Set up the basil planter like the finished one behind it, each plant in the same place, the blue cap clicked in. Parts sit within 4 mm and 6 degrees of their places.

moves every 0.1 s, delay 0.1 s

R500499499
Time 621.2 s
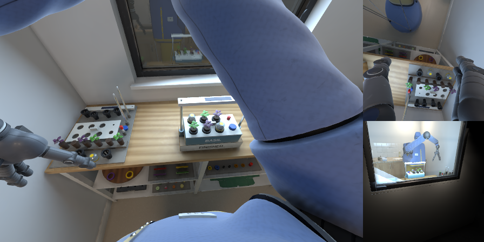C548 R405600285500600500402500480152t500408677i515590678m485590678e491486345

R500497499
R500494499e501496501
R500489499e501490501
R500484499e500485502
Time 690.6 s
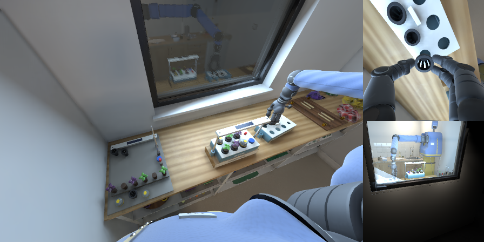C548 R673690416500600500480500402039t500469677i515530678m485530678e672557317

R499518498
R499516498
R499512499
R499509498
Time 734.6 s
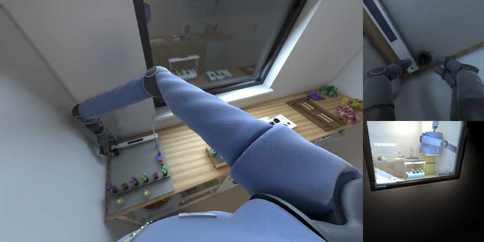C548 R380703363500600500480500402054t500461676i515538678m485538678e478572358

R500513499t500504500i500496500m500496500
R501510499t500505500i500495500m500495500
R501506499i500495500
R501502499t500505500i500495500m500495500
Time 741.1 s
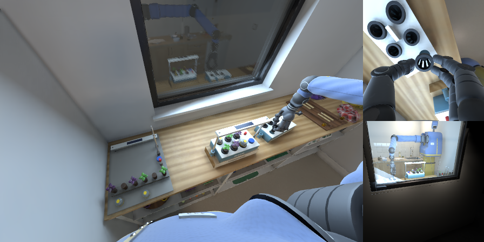C548 R680689401500600500480500402038t500469676i515531678m485529678e681557301

hold
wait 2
R498497499
R497497498
hold
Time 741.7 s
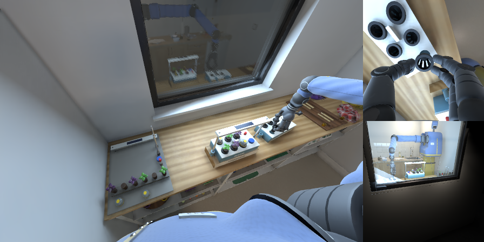C548 R680688401500600500480500402038t500469676i515531678m485529678e681557300

hold
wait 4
R499505498
R500513497
R500518497
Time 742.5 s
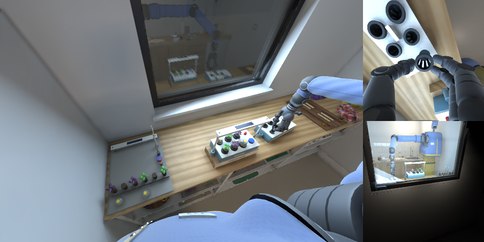C548 R680690401500600500481500402038t500469676i515531678m485529678e680558302

R500518498
R499515499
R499512498
R499508498
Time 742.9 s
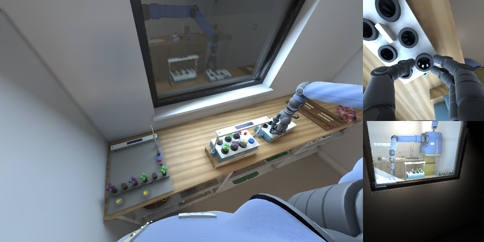C548 R680699400500600500480500402038t500469676i515531678m485529678e679560304

R499506498t500506499i500495499
Rt500502500i500498500m500498500
Rt500499500i500501500m500501500
Rt500498500i500502500m500502500
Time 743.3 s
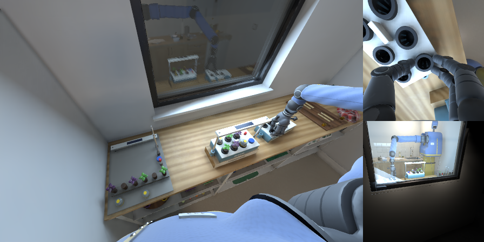C548 R680701400500600500481500402039t500468677i515531678m485529678e679560305

Rt500497500i500504500m500504500
Rt500496500i500505500m500505500
Rt500495500i500506500m500505500
Ri500505500m500504500
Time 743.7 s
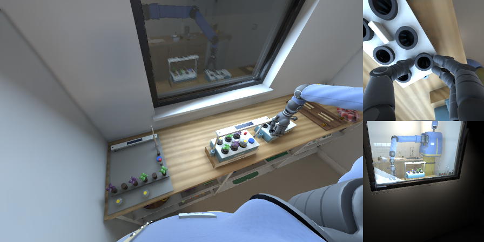C548 R680701400500600500481500402047t500465677i515535678m485533678e679560304

Ri500504500
hold
hold
hold
R497489499
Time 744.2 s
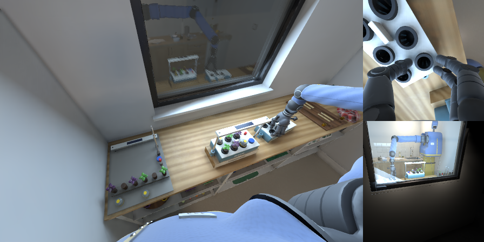C548 R680701400500600500480500402053t500462677i515539678m485536678e679560304

R494479500t500505500i500497500m500496500
R483475503t500506500i500495500m500495500
R471476505m500495500
R460477508t500505500i500495500m500495500
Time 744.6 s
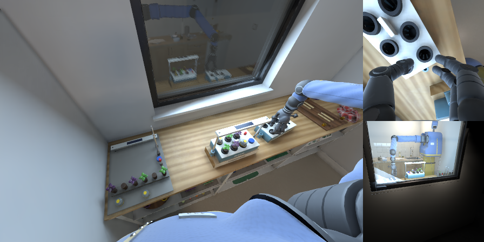C548 R673692402500600500480501402044t500467677i515535678m485532678e679559303

R452478511t500503500i500495500m500497500e491492518
R444479512i500495500
R440478513t500503499i500498500m500498500
R438480512t500500499i500498500m500499500
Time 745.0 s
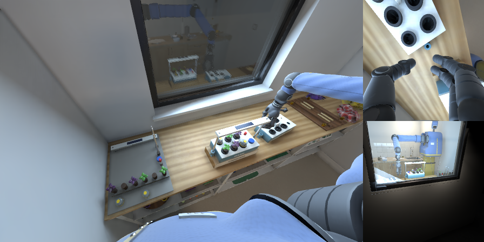C548 R651684408501600501480501402037t500470677i515530678m485529678e676556310

R439480511
R438481510t500499500
R437482509e479490531
R436484507e477490532
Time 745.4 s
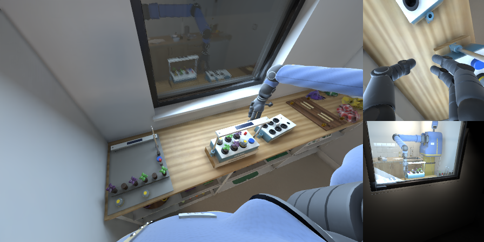C548 R624677413501600500480500402037t500470676i515529678m485529678e669553321

R435484505500499500500e476491531
R436486500
R435486497
R436490491499499501500
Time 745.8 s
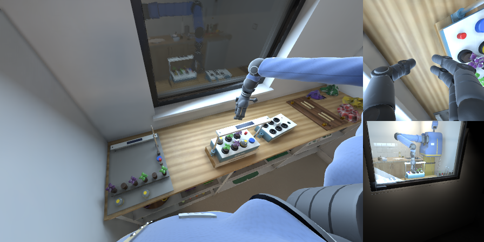C548 R597670414501600501481501402037t500470676i515529678m485528678e660548334

R435493486499498501500e476498526
R437496481500498500500e477498524
R438498477500497500500e475499524
R440500471e476502522
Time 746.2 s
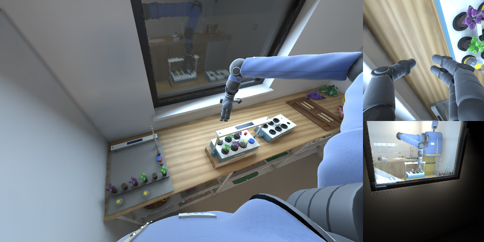C548 R570669407501600500484501401037t500470676i515529678m485529678e649548345

R441500469500498501500e475504521
R443501466500498501500e476502520
R444501464499498501500
R445501462
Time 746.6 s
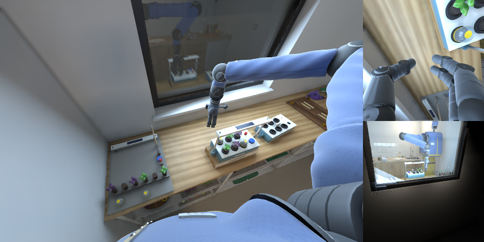C548 R545670393501600501487501401037t500470676i515529678m485528678e637548355

R447503459e467502522
R448502457e461490523
R450501456500499500500e458489523
R450502455e459500522
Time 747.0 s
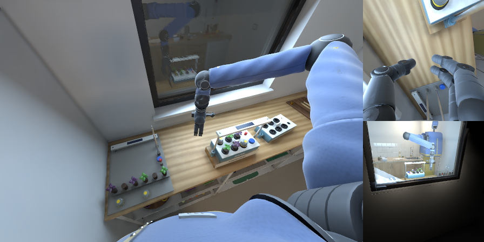C548 R523671375501600501488501401037t500470676i515529678m485528678e619545365

R451502456e457506521
R451503456499499501500e453506520
R450503456
R450504456499499500500
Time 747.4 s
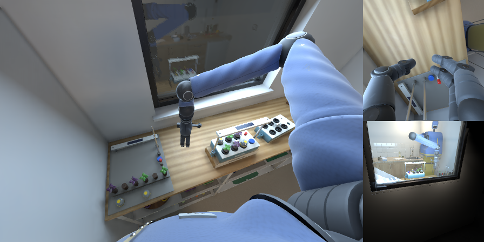C548 R501674357501600501489501401037t500470676i515529678m485528678e597548375

R450504456499498500500
R450508457e440513513
R451513458500498501500e436516509
R454522459e439525507
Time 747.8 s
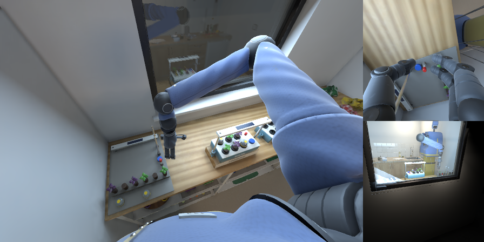C548 R480677339501600500491500400037t500470676i515529678m485528678e568553382

R457529462
R464532468e443513499
R470533472500499500500e447509497
R476527478e463517496
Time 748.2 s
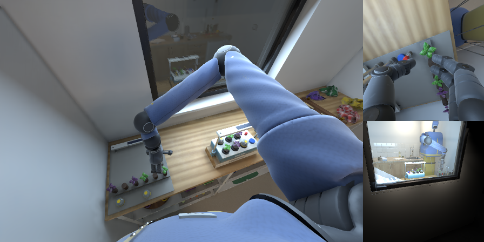C548 R464691325501600500493500400037t500470676i515529678m485528678e542561382

R482523482e479522497
R488515489
R492511492
R495505496
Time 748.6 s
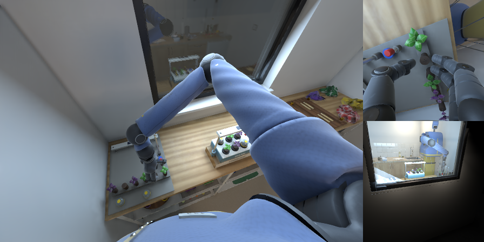C548 R459699320501600500493500400037t500470676i515529678m485529678e533568380

hold
hold
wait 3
R500500499
hold
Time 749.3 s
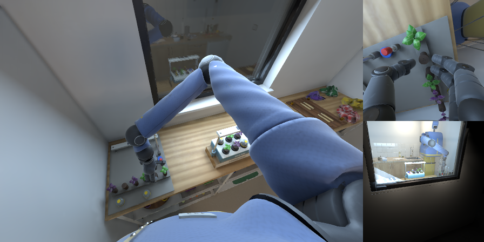C548 R458700320501600500493500400037t500470676i515529678m485529678e533569380

hold
R500499498
hold
hold
hold
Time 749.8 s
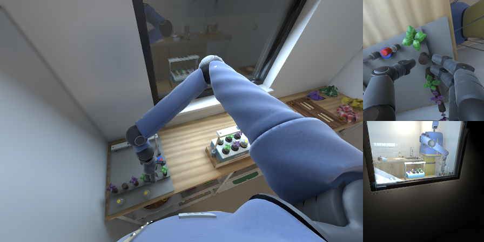C548 R459700320501600500493500400037t500470676i515529678m485529678e533569380

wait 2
R499505500
R499510500
R499511499
R498509499t500503500i500496500m500496500
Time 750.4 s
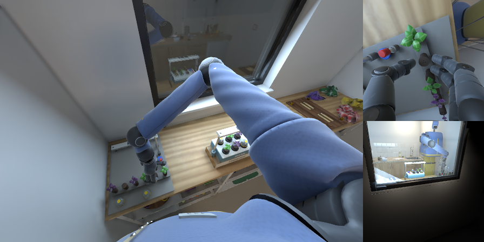C548 R459704320501600500493500400037t500470676i515529678m485528678e533572380

R498507499t500504500i500495500m500495500
R499505499i500495500m500495500
Rt500504500i500495500m500495500
Rt500504500i500495500m500495500
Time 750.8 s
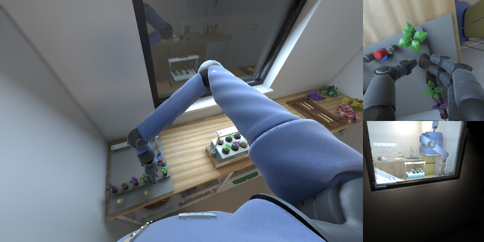C548 R458706320501600500493500400027t500474676i515524678m485523678e533574380

Rt500504500i500495500m500495500
Rt500504500i500495500m500495500
Rt500499500i500495500m500500499
Rt500501499i500499499m500498499
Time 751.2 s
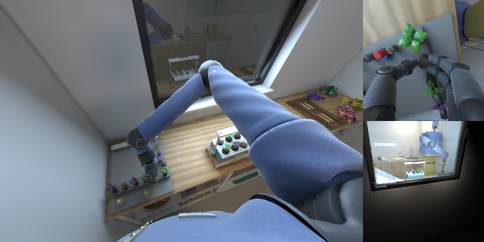C548 R458706320501600500493500400022t500476677i515520679m485520678e533574380

Rt500505498i500497498m500496498
R499500499i500499499m500497500
Rt500504500
hold
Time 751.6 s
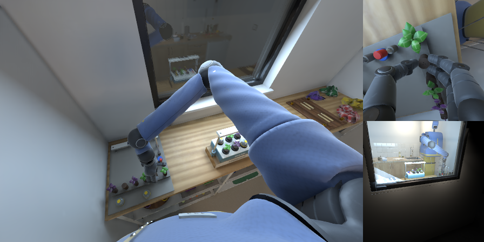C548 R458706320501600500493500400021t500477676i515520678m485520678e533574380

Rm500497499
Rt500503499
hold
Ri500497499
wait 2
R500492498t500504499
R500483498
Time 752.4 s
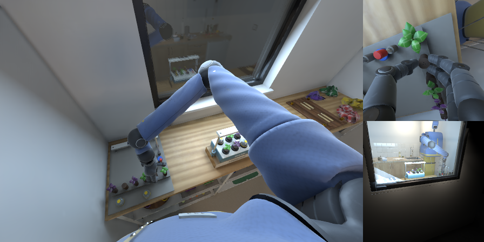C548 R458705320501600500493500400021t500477677i515520678m485520678e533573380

R499475500m500497499
R499471501e504476503
R501464503e508468504
R503457505t500504498
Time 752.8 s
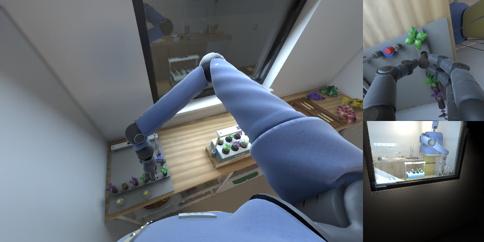C548 R459693321501600500493500400021t500477677i515520678m485520678e534563381

R508450510m500496499
R515448517
R525452527
R535460534e562464500
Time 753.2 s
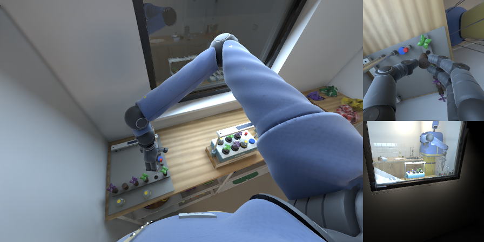C548 R466672329500600500493500400021t500477676i515520678m485520678e548546382

R543471539e571472497
R547480541e575481494
R549488542e573489490
R549492542e571492487
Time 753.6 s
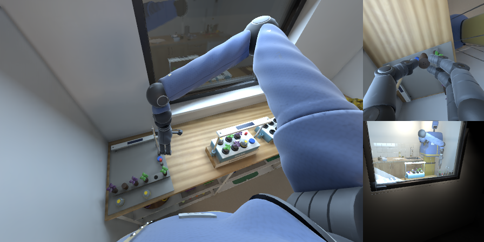C548 R485662346500600500493500400021t500477676i515520678m485520678e578536379

R550495541e570496484
R551495541e566498481
R552496539e563497478
R553497539e560499476
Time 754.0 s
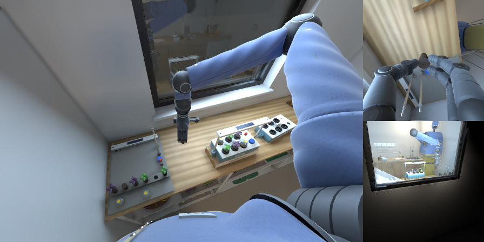C548 R508661364500600499493499400021t500477676i515520678m485520678e606534370

R553497537e555501475
R555496536e553501473
R557496532e551502471
R559497527e550504469
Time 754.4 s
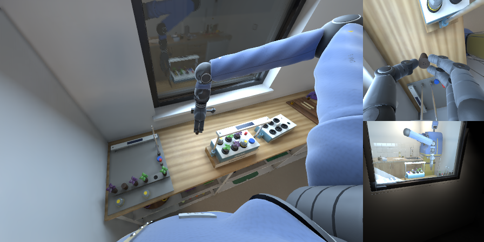C548 R532660380500600499493499400021t500477676i515520678m485520678e629534358

R560498524e547505468
R561499522e544505467
R562501522e541505467
R561503523e535508470
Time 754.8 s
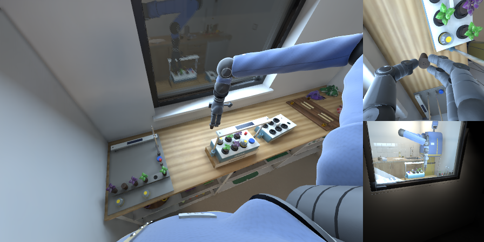C548 R559660391500600500493500400021t500477676i515520678m485520678e648536344

R560504524e531509472
R560505524e527509474
R561507524e524510476
R561508522e520510479
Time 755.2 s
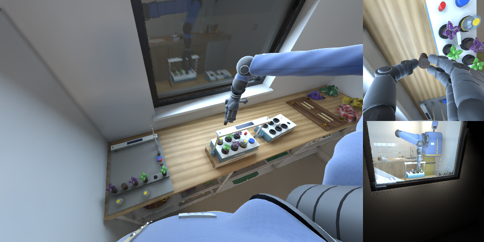C548 R583663400500600499493499400021t500477676i515520678m485520678e657539335

R561509519501500500500e517508480
R561510517
R562511514501500499500
R563512512
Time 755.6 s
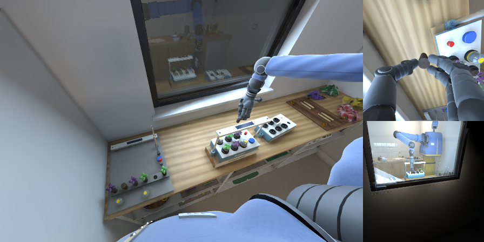C548 R614668409499600499493499400021t500477676i515520678m485520678e667543324

R564513510e511508486
R564513508e508506489
R563513508e506506492
R562514507e505511494
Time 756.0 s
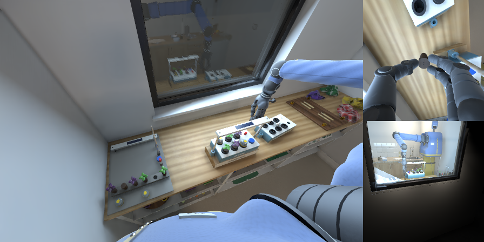C548 R642675413500600499493499400021t500477676i515520678m485520678e671546318

R558513506e504515496
R553512505e500515501
R543509504
R533506503
